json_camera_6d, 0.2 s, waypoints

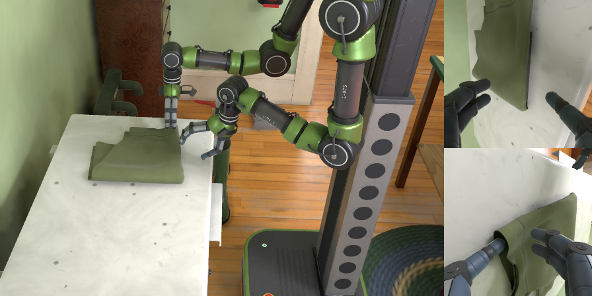R -174 -79 1791, -2 100 -8, 5 -8 -100, 35, tips 0 -27 145, 12 25 146, -12 25 146. L -85 -3 1624, -74 54 40, 68 58 46, 75, tips 0 47 145, 12 -45 147, -12 -45 147. Base. Camera 1929, 4 -79 -61
{"right": {"position": [-0.174, -0.079, 1.791], "rotation": [0.999, 0.020, 0.044, 0.046, -0.076, -0.996], "gripper": 0.035, "thumb": [0.000, -0.027, 0.145], "index": [0.012, 0.025, 0.146], "middle": [-0.012, 0.025, 0.146]}, "left": {"position": [-0.085, -0.003, 1.624], "rotation": [-0.020, -0.610, 0.792, 0.676, 0.576, 0.460], "gripper": 0.075, "thumb": [0.000, 0.047, 0.145], "index": [0.012, -0.045, 0.147], "middle": [-0.012, -0.045, 0.147]}, "base": [0.000, 0.000, 0.000]}

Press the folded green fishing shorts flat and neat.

{"right": {"position": [-0.173, -0.087, 1.800], "rotation": [0.999, 0.021, 0.044, 0.045, -0.075, -0.996], "gripper": 0.035, "thumb": [0.000, -0.027, 0.145], "index": [0.012, 0.026, 0.146], "middle": [-0.012, 0.025, 0.146]}, "left": {"position": [-0.085, -0.003, 1.624], "rotation": [-0.020, -0.610, 0.792, 0.676, 0.576, 0.460], "gripper": 0.075, "thumb": [0.000, 0.047, 0.145], "index": [0.012, -0.046, 0.146], "middle": [-0.012, -0.046, 0.147]}, "base": [0.000, 0.000, 0.000]}
